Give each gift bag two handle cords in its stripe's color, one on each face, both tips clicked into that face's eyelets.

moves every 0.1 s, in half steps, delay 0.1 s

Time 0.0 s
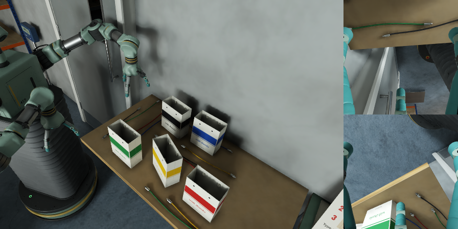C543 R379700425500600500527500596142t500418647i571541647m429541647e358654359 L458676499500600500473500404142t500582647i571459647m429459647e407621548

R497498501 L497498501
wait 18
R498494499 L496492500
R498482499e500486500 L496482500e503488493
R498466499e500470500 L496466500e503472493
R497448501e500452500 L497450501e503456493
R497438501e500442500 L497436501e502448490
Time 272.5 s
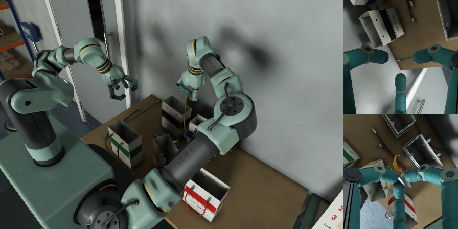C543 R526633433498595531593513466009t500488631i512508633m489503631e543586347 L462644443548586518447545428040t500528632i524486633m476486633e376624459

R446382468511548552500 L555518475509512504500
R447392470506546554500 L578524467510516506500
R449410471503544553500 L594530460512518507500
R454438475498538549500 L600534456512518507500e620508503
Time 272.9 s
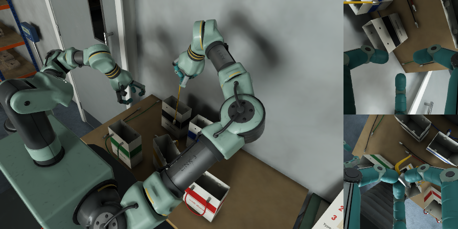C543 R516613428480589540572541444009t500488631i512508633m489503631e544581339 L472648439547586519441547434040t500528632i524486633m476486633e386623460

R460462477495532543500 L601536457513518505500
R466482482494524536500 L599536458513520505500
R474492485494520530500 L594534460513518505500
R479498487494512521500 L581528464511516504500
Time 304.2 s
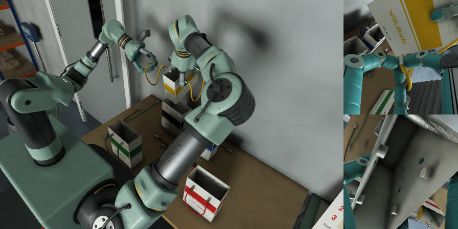C543 R519614434511588545576522439067t500451646i534520646m472521644e533568340 L490620459579544458516419444006t500513632i509493633m493495632e399642460

L558424469538526459500
Rm501496500 L558432467535522462500
L554438468531518465500
L541448473525514471500
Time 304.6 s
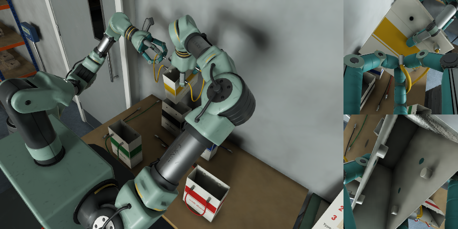C543 R519614434511588545576522439067t500451646i534520646m472521644e533568340 L500606455581534452485434427006t500513632i509493633m493495632e410638459

L530460480517510479500
L516476487510506487500t500482487i477515477
L507488492
Lt500485490i483515481m519510482
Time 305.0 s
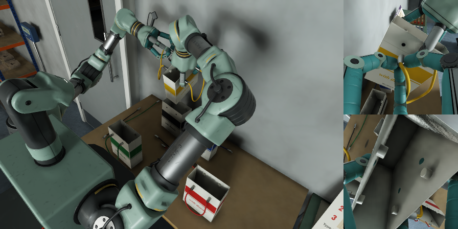C543 R519614434511588545576522439067t500451646i534520646m471522645e533568340 L506599451582528450470446421000t500510630i504493630m496499630e416635458

hold
Lm519510481
Lt500485489i482516480m520510480
hold
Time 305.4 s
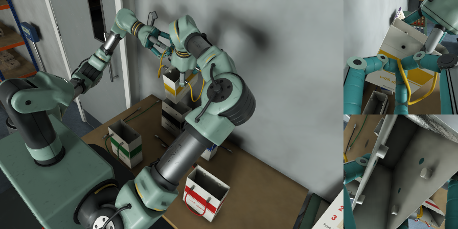C543 R519614434511588545576522439067t500451646i534520646m471522645e533568340 L506599451582527450470447421000t500509630i504493631m496499630e416635458

hold
Lt500488490i484513482m517508483
Lt500501499i499504493m502500494
Lt500517502i516494500m483489501
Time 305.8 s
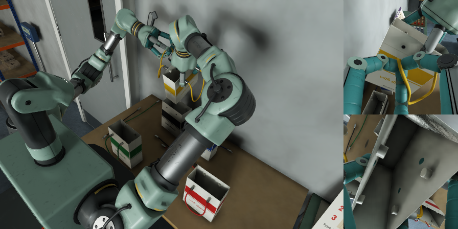C543 R519614434511588545576522439067t500451646i534520646m471522645e533568340 L506599451582527450470447421000t500509630i504493631m496499631e416635458

Lt500523504i523490502m476485503
Li521491504
hold
hold
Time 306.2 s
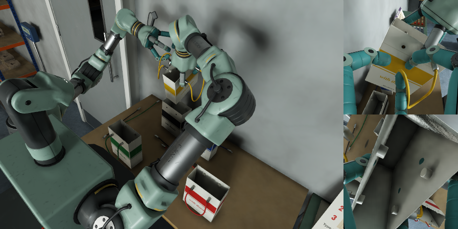C543 R519614434511588545576522439067t500451646i534520646m471522645e533568340 L506599451582527450470447421039t500529634i523486632m477487633e416635458

hold
Lt500500499
hold
Lt500500499
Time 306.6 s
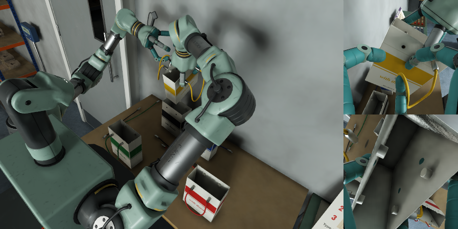C543 R519614434511588545576522439067t500451646i534520646m471522645e533568340 L506599451582527450470447421048t500532634i528484633m472484633e416635458

L497496497
L488496502
L476494512499500502500
L465500516494496509500
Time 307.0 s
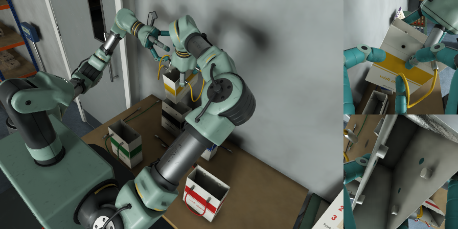C543 R519614434511588545576522439067t500451646i534520646m471522645e533568340 L506599451582527450470447421048t500532633i528484633m472484633e416635458

L462514515485492520500
L461536506475486535500
L467558495464478548500
L470574488457470558500
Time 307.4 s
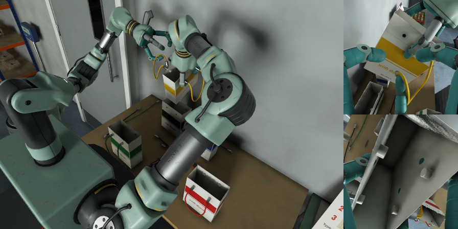C543 R519614434511588545576522439067t500451646i534520646m471522645e533568340 L500601455581532451478439424048t500532633i528484633m472484633e411634459

L473582482452464565500e471524501
L471586480452460567500e476522501
L471588480452456565500e480522501
L474588479453452563500i499500500m501500500
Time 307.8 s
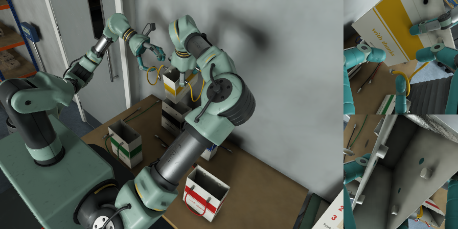C543 R519614434511588545576522439067t500451646i534520646m471522645e533569340 L494615453576548456518420443048t500532633i528484633m472484633e405638460

L479588477456448562500t500495499i493504497m507504497
L486590471458446561500t500497500i497502500m503501500
L492592467461442560500t500495498i494504497m506503497
L496594462462440556500t500490494i487508492m513508492
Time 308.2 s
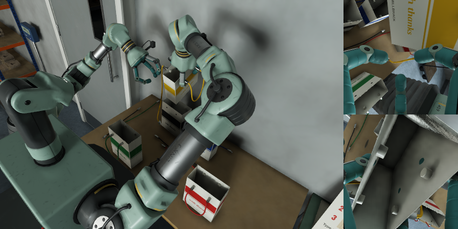C543 R519614434511588545576522439067t500451646i534520646m471522645e533568340 L490632450567564462560423478040t500529632i524486632m476486632e401642460

L499594461465436555500t500500501i501500501m499500501
L500594461468434552500t500503502e521536491
L500590463471432551500
L499582465476438544500
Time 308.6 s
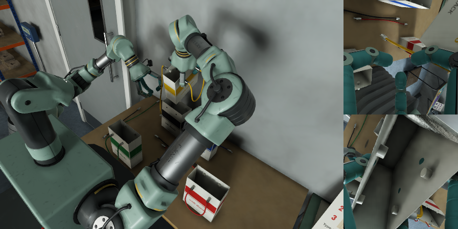C543 R519614434511588545576522439067t500451646i534520646m471522645e533568340 L489649444556577470583447519034t500526632i521488631m479488631e401647459

L499566470481446536500
L500546478488462523500
L502526486492478514500
L499510493497490507500
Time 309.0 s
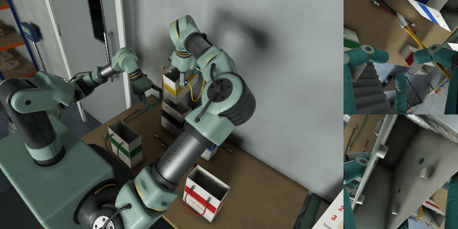C543 R519614434511588545576522439067t500451646i534520646m471522645e533568340 L489662440547586478580470552040t500528632i524487633m476486633e404652457

hold
hold
hold
hold
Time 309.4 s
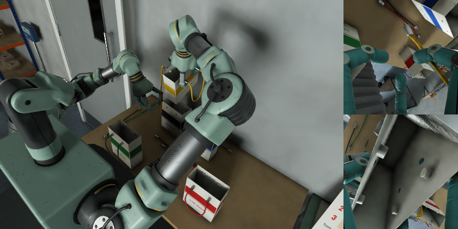C543 R519614434511588545576522439067t500451646i534520646m471522645e533568340 L489664439545587478578474556040t500528632i524487633m476486633e405652457

hold
hold
hold
hold
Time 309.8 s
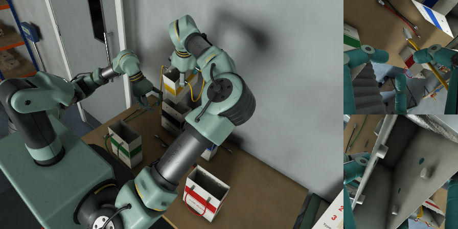C543 R519614434511588545576522439067t500451646i534520646m471522645e533568340 L489664439545587478578474556040t500528632i524487633m476486633e405652457

hold
hold
hold
hold
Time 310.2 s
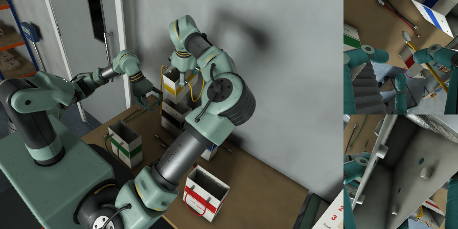C543 R519614434511588545576522439067t500451646i534520646m471522645e533568340 L489664439545587478578474556040t500528632i524487633m476486633e405652457

hold
hold
hold
hold
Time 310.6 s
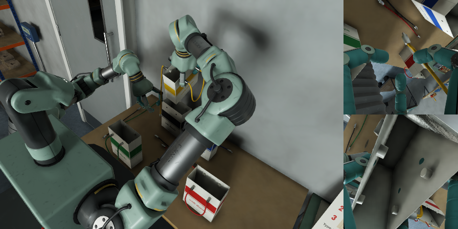C543 R519614434511588545576522439067t500451646i534520646m471522645e533568340 L489664439545587478578474556040t500528632i524487633m476486633e405652457

hold
hold
hold
hold
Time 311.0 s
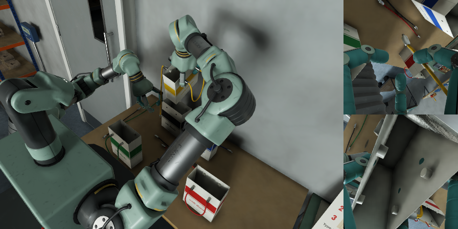C543 R519614434511588545576522439067t500451646i534520646m471522645e533568340 L489664439545587478578474556040t500528632i524487633m476486633e405652457

hold
hold
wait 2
L504502495503498499500
L509510495503496497500
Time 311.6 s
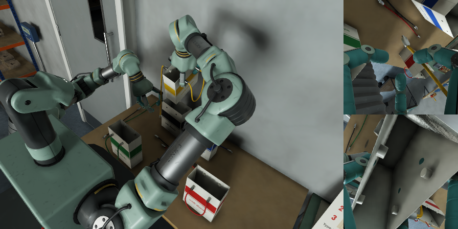C543 R519614434511588545576522439067t500451646i534520646m471522645e533568340 L489664439545587478578474556040t500528632i524487633m476486633e405652457

L517522494509494495500
L524530494512492492500t500495500i496502500m504502500
L529538492517490490500t500494500
L532540491517488490500i495502500m505503500
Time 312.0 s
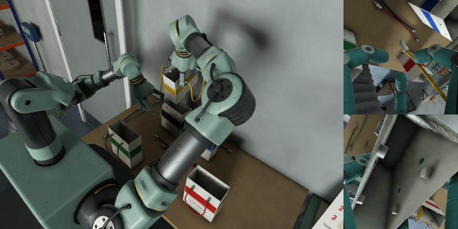C543 R519614434511588545576522439067t500451646i534520646m471522645e533568340 L491667439548586483576469557039t500527632i524487633m476486633e406655456

L529538492517488490500t500497500i495502500m505503500
L526532493514490493500t500498500i496502500m505503500
L517522496509494493500t500497500i496503500m505503500
L510512496t500497500i496503500m505503500
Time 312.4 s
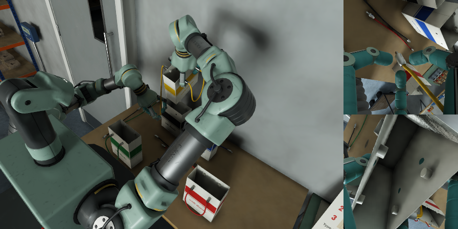C543 R519614434511588545576522439067t500451646i534520646m471522645e533568340 L497674439553584495570459559026t500522632i518489633m482490633e407661454

Lt500496500i496503500m505503500
Lt500496500i495502500m505503500
Lt500496500i495502500m505503500
Lt500496500i495502500m505503500
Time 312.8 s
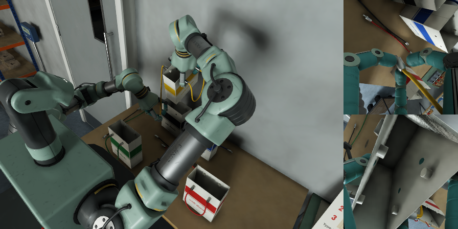C543 R519614434511588545576522439067t500451646i534520646m471522645e533568340 L498676439555584497569457559015t500518633i513493633m488493633e407662453

Lt500496500i495503500m505503500
Lt500498498i496503497m505503496
Lt500491493i487508488m513508487
Lt500485488i480512479m520512479
